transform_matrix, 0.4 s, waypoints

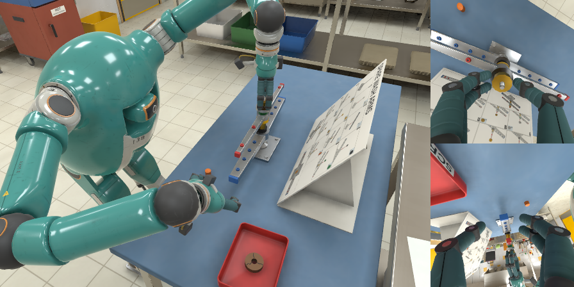R 504 -193 112, -4 72 -70, -99 8 15, 58, tips 0 -38 146, 12 37 146, -12 37 147. L 503 119 181, 1 1 -100, -34 94 1, 36, tips 0 27 145, 12 -26 146, -12 -26 146. Base. Camera 716 -601 663, -35 67 -66, 90 44 -4
right matrix: -0.161 -0.986 -0.045 0.504 -0.692 0.080 0.717 -0.193 -0.703 0.147 -0.695 0.112; gripper: 0.058; thumb: 0.000 -0.038 0.146; index: 0.012 0.037 0.146; middle: -0.012 0.037 0.147
left matrix: -0.942 -0.335 0.009 0.503 -0.335 0.942 0.010 0.119 -0.012 0.006 -1.000 0.181; gripper: 0.036; thumb: 0.000 0.027 0.145; index: 0.012 -0.026 0.146; middle: -0.012 -0.026 0.146
base: 0.000 0.000 0.000

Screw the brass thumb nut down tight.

right matrix: -0.161 -0.986 -0.045 0.505 -0.692 0.081 0.717 -0.193 -0.703 0.147 -0.696 0.112; index: 0.012 0.037 0.147; middle: -0.012 0.037 0.146
left matrix: -0.967 -0.255 0.010 0.503 -0.255 0.967 0.009 0.119 -0.012 0.006 -1.000 0.181; gripper: 0.027; thumb: 0.000 0.022 0.145; index: 0.012 -0.020 0.146; middle: -0.012 -0.021 0.146
